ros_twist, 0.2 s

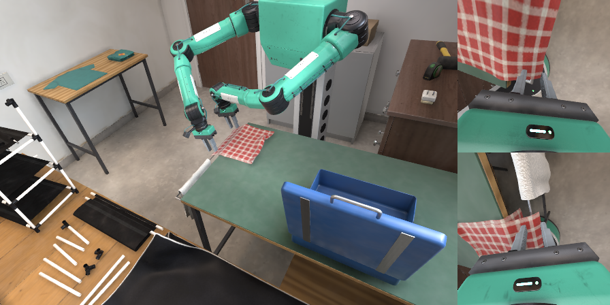R 565 -146 746, -6 30 -95, 20 -93 -31, 30. L 361 -189 745, -7 31 -95, 21 -93 -31, 30. Base. Camera 1196 707 1610, -50 -58 -65, -69 72 -11

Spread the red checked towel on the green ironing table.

right_twist: {linear: {x: -0.006, y: 0.024, z: -0.073}, angular: {x: 0.00, y: 0.00, z: 0.00}}
right_gripper: {position: 0.030}
left_twist: {linear: {x: -0.007, y: 0.024, z: -0.070}, angular: {x: 0.02, y: 0.01, z: 0.00}}
left_gripper: {position: 0.030}
cmd_vel: {linear: {x: 0.000, y: 0.000}, angular: {z: 0.00}}
